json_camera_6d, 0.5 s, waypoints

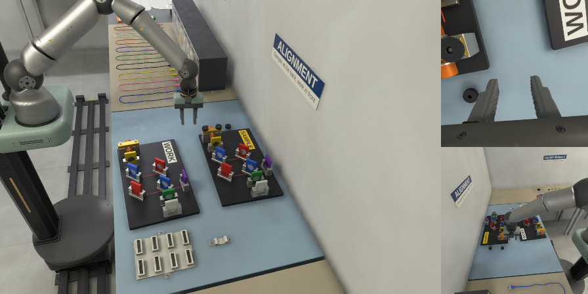R -131 -106 1277, -5 79 60, -99 6 -16, 38. Base. Camera 869, 7 -74 -67
{"arm": {"position": [-0.131, -0.106, 1.277], "rotation": [0.163, 0.604, -0.780, -0.985, 0.056, -0.162], "gripper": 0.038}, "base": [0.000, 0.000, 0.000]}

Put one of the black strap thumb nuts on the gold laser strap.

{"arm": {"position": [-0.058, -0.115, 1.339], "rotation": [0.556, 0.587, -0.588, -0.829, 0.337, -0.447], "gripper": 0.038}, "base": [0.000, 0.000, 0.000]}
